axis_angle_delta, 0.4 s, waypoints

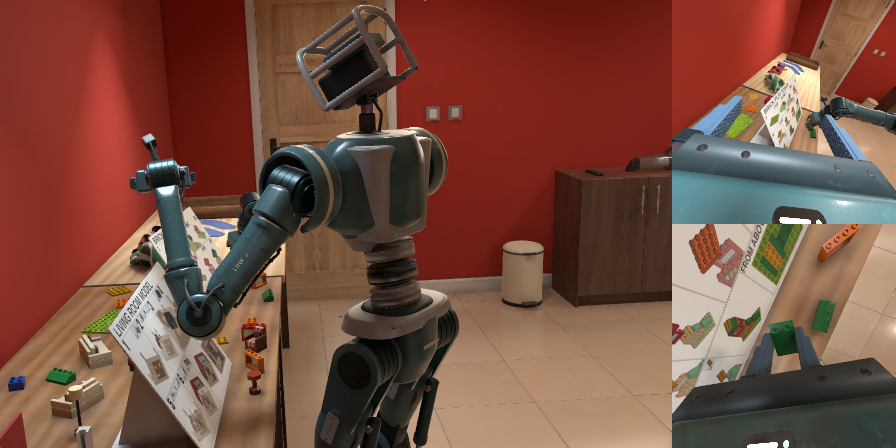R 551 -71 119, 33 -8 -94, -24 -97 0, 30. L 417 281 433, 80 -56 -22, -57 -82 3, 110. Base. Camera -893 1216 672, 63 -75 -22, -77 -64 -4

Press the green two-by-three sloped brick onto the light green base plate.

right position: 0.1 0.0 2.2; rotation: -0.06 0.03 1.00 0.9; gripper: 0.0
left position: 0.0 0.0 0.0
base: 0.0 0.0 0.0
